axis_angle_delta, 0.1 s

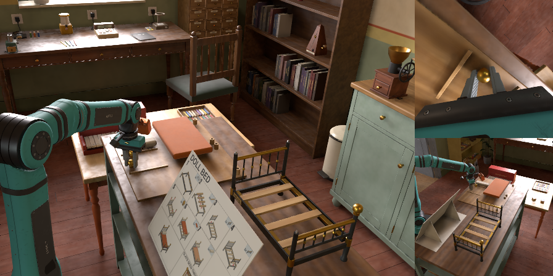R 505 370 26, 0 0 -100, -66 75 0, 26. Base. Camera 13 -867 889, 49 72 -49, 83 -55 3

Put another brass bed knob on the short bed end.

position: 0.0 0.1 0.7; rotation: 0.65 -0.76 0.08 0.1; gripper: 0.1
base: 0.0 0.0 0.0
